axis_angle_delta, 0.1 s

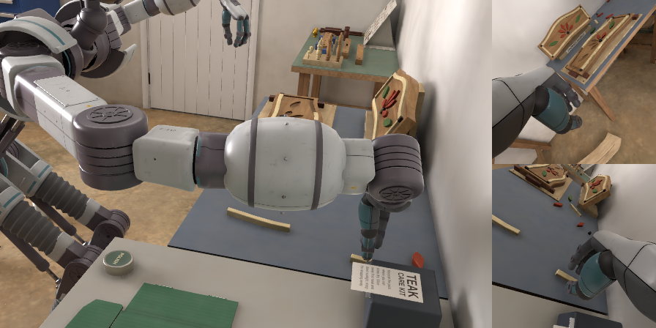R 888 -441 61, 1 1 -100, 26 97 1, 24, tips 21 36 153, 34 81 154, 9 81 154. L 454 682 175, 0 0 -100, -86 51 0, 19, tips 21 -38 154, 34 -77 155, 9 -77 155. Camera 721 -1272 609, -9 89 -44, 99 12 6

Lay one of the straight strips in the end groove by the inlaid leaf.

right position: -0.2 0.8 -0.7; rotation: -0.89 0.45 -0.05 0.2; gripper: 2.5; thumb: 0.0 0.0 0.0; index: 0.0 0.1 0.0; middle: 0.0 0.0 0.0
left position: 0.0 0.0 0.0; gripper: 1.9; thumb: 0.0 0.0 0.0; index: 0.0 0.0 0.0
